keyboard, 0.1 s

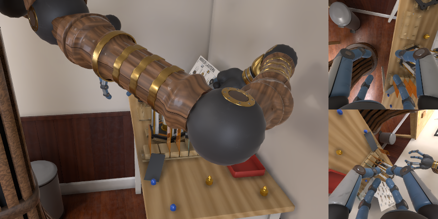R 150 389 833, -55 69 47, -6 -59 81, 30, tips 0 -25 179, 24 0 179, 0 25 179, -24 0 179. L -196 467 1148, 3 99 14, 45 -13 88, 99, tips 0 60 179, 59 0 179, 0 -59 179, -59 0 179. Camera 694, 1 44 90, 100 -3 0

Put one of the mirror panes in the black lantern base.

R> f3 s3 k1 e2 j2 L> d12 f6 s23 i1 e2
